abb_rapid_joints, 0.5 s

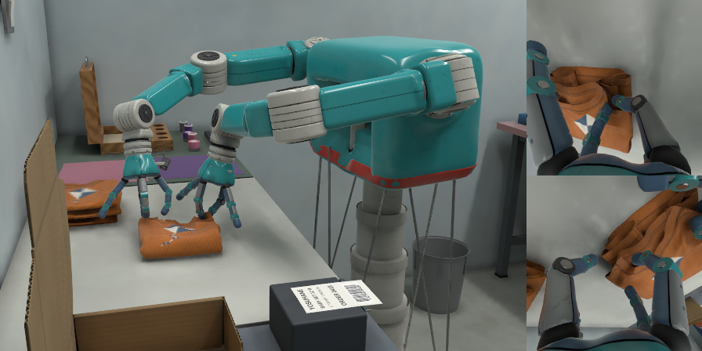R joints 88 22 -89 49 115 -63 -46, 587 -32 46, 0 33 -94, 10 94 33, 56, tips 0 -38 123, 40 0 123, 0 32 123, -90 0 113. L joints 86 20 -85 93 -114 82 -60, 458 4 35, 29 6 -95, -84 -46 -29, 1, tips 0 5 122, 96 0 108, 0 -9 123, -94 0 111. Torso joints 386. Base. Camera 774 1176 484, -34 -89 -28, -93 36 0
T_ROB_R: MoveAbsJ [88.2,21.8,-89.1,49.4,114.5,-62.7,-46.3], vmax, fine, tool0;
T_ROB_R: g_MoveTo 55.9;
T_ROB_R: Set_thumb [0.0,-37.7,123.3];
T_ROB_R: Set_index [39.8,0.0,123.0];
T_ROB_R: Set_middle [0.0,31.5,123.1];
T_ROB_R: Set_ring [-90.4,0.0,112.8];
T_ROB_L: MoveAbsJ [85.7,20.4,-84.6,92.6,-113.9,81.9,-59.7], vmax, fine, tool0;
T_ROB_L: g_MoveTo 0.7;
T_ROB_L: Set_thumb [0.0,4.9,121.9];
T_ROB_L: Set_index [96.0,0.0,108.2];
T_ROB_L: Set_middle [0.0,-9.2,122.8];
T_ROB_L: Set_ring [-93.6,0.0,110.9];
Set_torso [385.9];
Set_base [0.0,0.0,0.0];

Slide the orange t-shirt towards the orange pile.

T_ROB_R: MoveAbsJ [89.1,22.2,-89.4,57.4,112.3,-60.7,-41.5], vmax, fine, tool0;
T_ROB_R: g_MoveTo 56.2;
T_ROB_R: Set_thumb [0.0,-37.1,123.4];
T_ROB_R: Set_index [39.4,0.0,123.0];
T_ROB_R: Set_middle [0.0,31.7,123.1];
T_ROB_R: Set_ring [-90.1,0.0,112.9];
T_ROB_L: MoveAbsJ [84.8,23.6,-85.1,101.7,-115.0,84.6,-51.4], vmax, fine, tool0;
T_ROB_L: g_MoveTo 0.0;
T_ROB_L: Set_thumb [0.0,-0.2,118.2];
T_ROB_L: Set_index [96.1,0.0,108.1];
T_ROB_L: Set_middle [0.0,0.5,117.8];
T_ROB_L: Set_ring [-95.9,0.0,108.5];
Set_base [27.7,2.2,-2.8];
